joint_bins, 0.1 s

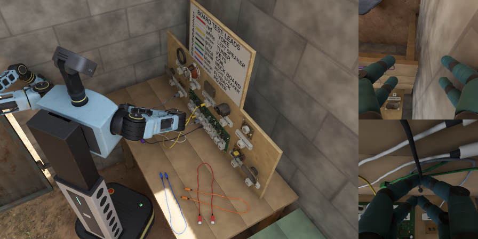R joints 58 25 -101 115 17 -110 34, 411 -108 41, 59 -38 -71, 53 85 0, 0, tips 19 -3 132, 19 10 131, -19 4 132, -19 -7 132. L joints 83 147 -89 138 111 -62 -135, 243 435 197, 42 -23 -88, 50 87 1, 65, tips 19 40 131, 19 -41 131, -19 -41 131, -19 41 131. Torso joints 709. Base. Camera -553 -729 1318, 60 28 -75, 42 -91 0

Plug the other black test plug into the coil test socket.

128 128 128 128 128 128 128 1 128 117 131 128 138 131 128 140 132 128 117 131 128 128 128 128 128 128 128 149 128 128 128 128 128 128 128 128 128 128 128 128 128 128 128 128
